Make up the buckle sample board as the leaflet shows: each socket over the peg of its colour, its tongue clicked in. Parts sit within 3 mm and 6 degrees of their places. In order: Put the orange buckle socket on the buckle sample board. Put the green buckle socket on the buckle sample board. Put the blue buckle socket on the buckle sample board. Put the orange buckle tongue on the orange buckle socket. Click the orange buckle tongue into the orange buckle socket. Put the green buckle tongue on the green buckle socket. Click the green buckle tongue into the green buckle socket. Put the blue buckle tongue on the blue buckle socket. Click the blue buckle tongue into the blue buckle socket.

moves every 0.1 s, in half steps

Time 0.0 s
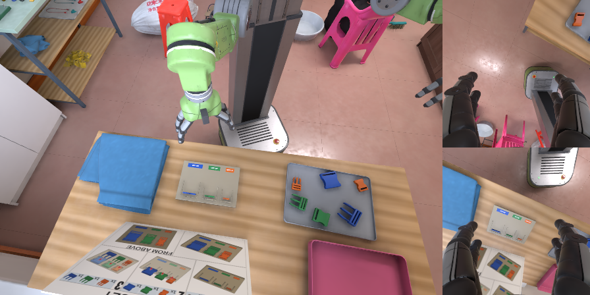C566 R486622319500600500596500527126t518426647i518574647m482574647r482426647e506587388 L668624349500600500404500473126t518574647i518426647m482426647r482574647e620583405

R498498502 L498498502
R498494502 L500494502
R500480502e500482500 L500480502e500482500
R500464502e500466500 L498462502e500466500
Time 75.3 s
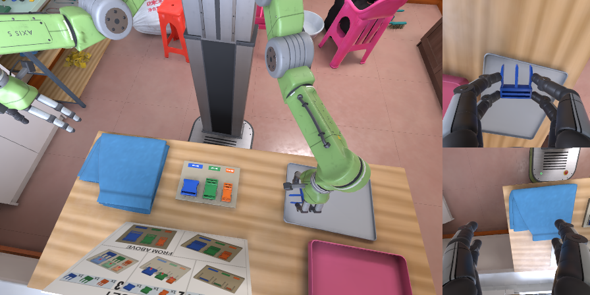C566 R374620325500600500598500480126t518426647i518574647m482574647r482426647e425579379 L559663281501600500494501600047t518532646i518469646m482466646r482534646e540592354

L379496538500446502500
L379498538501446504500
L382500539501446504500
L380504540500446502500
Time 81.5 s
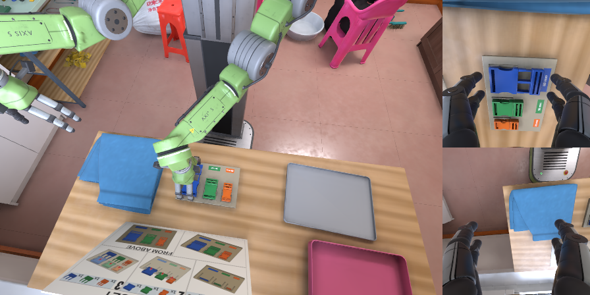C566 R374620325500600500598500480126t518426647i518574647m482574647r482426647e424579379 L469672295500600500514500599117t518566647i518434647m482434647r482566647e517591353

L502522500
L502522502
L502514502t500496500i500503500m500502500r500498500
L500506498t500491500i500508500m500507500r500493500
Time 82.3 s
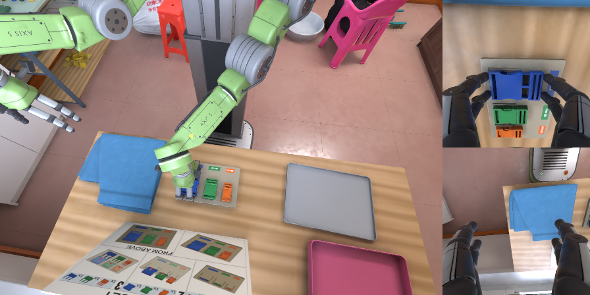C566 R374620325500600500598500480126t518426647i518574647m482574647r482426647e425579379 L468677294500600500515500599089t518553647i518448647m482448647r482552647e516592351

L501498494t500496500i500499500m500511500r500489500
L501498496t500494500m500498500r500489500
L502498498t500492500r500496500
L502498498t500492500r500501500
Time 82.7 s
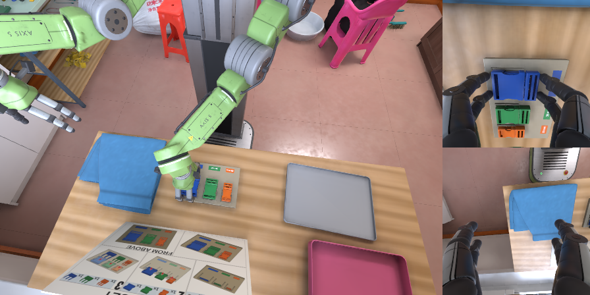C566 R374620325500600500598500480126t518426647i518574647m482574647r482426647e425579379 L468677293500600500515500599083t518546647i518447647m482449647r482545647e515592350

Lt500492500
Lt500498500i500511500m500511500r500489499
Lt500483498i500532497m500532496r500468494
Lt500470493i500550489m500549488r500452485
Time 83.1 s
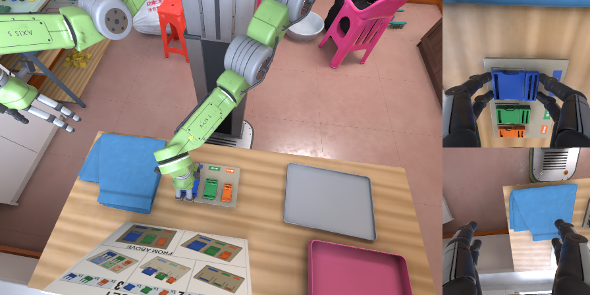C566 R374620325500600500598500480126t518426647i518574647m482574647r482426647e424579379 L468677292500600500515500599075t518544647i518453647m482454647r482544646e515592350

Lt500466491i500549487m500549486r500449482
Lt500473495i500539492m500539492r500458489
Lt500490499i500515499m500515499r500483498
Lt500501500i500499500m500499500r500501500
Lt500502500i500498500m500498500r500502500
Lt500502500i500498500m500498500r500502500
Lt500502500i500498500m500498500r500502500
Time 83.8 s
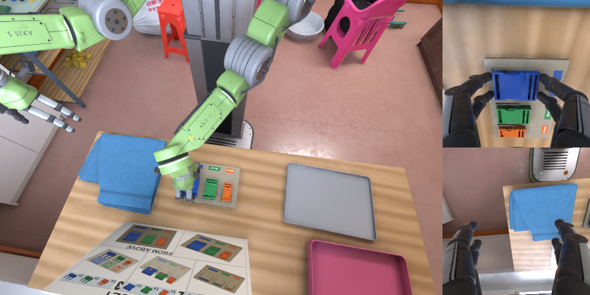C566 R374620325500600500598500480126t518426647i518574647m482574647r482426647e424579379 L468677292500600500515500599079t518546646i518452647m482452647r482546646e515592349

Lt500503500i500497500m500497500r500503500
Lt500503500m500498500
Li500499500m500499500r500503500
hold
Lt500501500
L502494502
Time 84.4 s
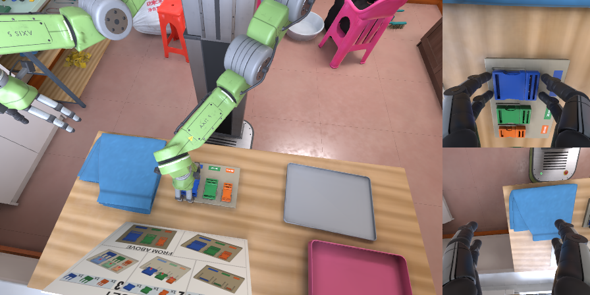C566 R374620325500600500598500480126t518426647i518574647m482574647r482426647e425579379 L468676292500600500515500599084t518550646i518449647m482450647r482550646e515592350

L502484502
L503470505
L508456510t500502500i500498500m500498500r500502500
L514442516t500508500i500493500m500492500r500508500
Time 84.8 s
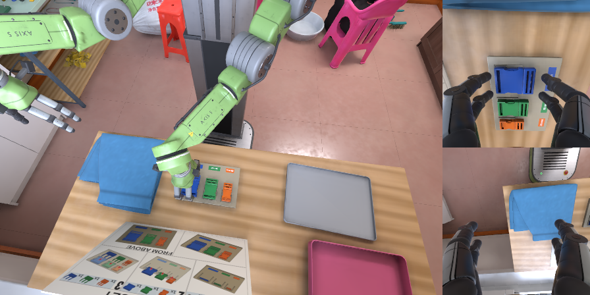C566 R374620325500600500598500480126t518426647i518574647m482574647r482426647e424579379 L469670293500600500515500599085t518550646i518449647m482450647r482550646e517590352

L519434523t500513500i500488500m500487500r500513500e521490524
L522430526e522492526
L524436526r500506500
L519452521
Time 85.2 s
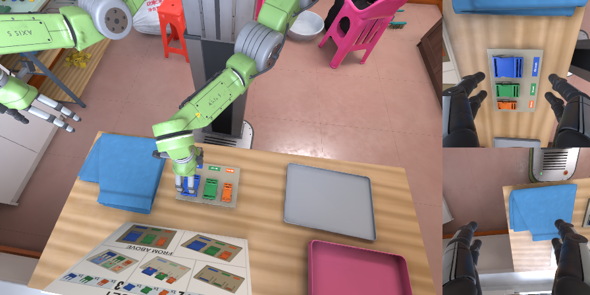C566 R374620325500600500598500480126t518426647i518574647m482574647r482426647e425579379 L473656298500600499515501599109t518563647i518438647m482438647r482562646e522588358

L514466516
L508482509
hold
L502498502
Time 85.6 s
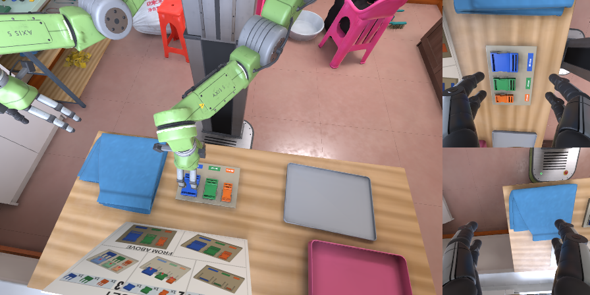C566 R374620325500600500598500480126t518426647i518574647m482574647r482426647e424579379 L475652300500600500515500599110t518563646i518438647m482437647r482563646e524587360

hold
hold
hold
hold
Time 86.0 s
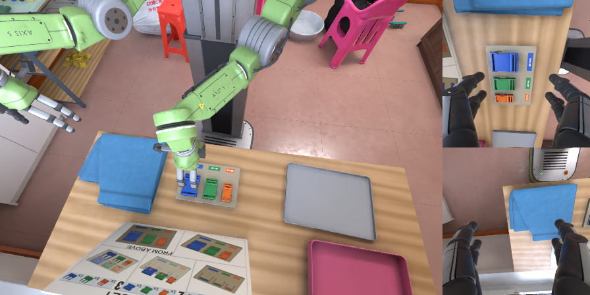C566 R374620325500600500598500480126t518426647i518574647m482574647r482426647e425579379 L475651300500600500515500599110t518563646i518438647m482437647r482563646e524587360

hold
hold
hold
hold
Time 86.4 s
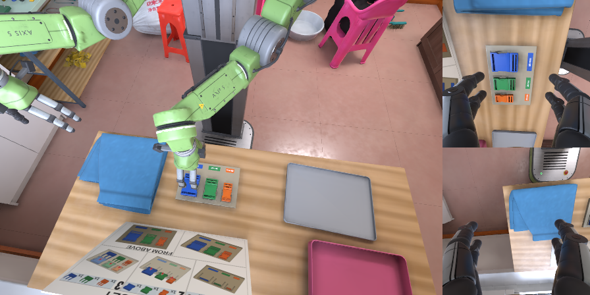C566 R374620325500600500598500480126t518426647i518574647m482574647r482426647e425579379 L475651300500600500515500599110t518563646i518438647m482437647r482563646e524587360

done
